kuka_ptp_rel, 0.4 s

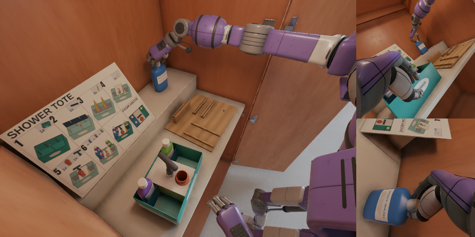R joints 100 23 -67 30 88 -46 -74, 769 -249 273, 50 -28 -82, 50 87 0, 26, tips 15 23 125, 21 64 126, 4 64 125, -12 62 122. L joints -44 37 11 136 -61 14 84, 248 180 126, 48 -34 -81, -66 47 -59, 22, tips 15 -28 124, 21 -66 125, 4 -65 125, -13 -66 122. Torso joints 483. Base. Camera 257 346 697, 39 -55 -74, -86 -51 -7

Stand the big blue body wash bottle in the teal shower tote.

R: PTP_REL {A1 0.08, A2 -0.30, A3 0.12, A4 -0.62, A5 0.13, A6 -0.03, A7 -0.43}
R: GRIP(8.1)
R: SET_thumb({thumb_x 1.9, thumb_y 23.4, thumb_z -7.6})
R: SET_index({index_x -0.4, index_y -13.5, index_z -5.3})
R: SET_middle({middle_x -0.1, middle_y -3.9, middle_z -2.7})
R: SET_ring({ring_x 0.0, ring_y -1.3, ring_z 0.0})
L: PTP_REL {A1 0.06, A2 0.06, A3 0.01, A4 -0.05, A5 0.03, A6 0.00, A7 0.06}
L: GRIP(21.8)
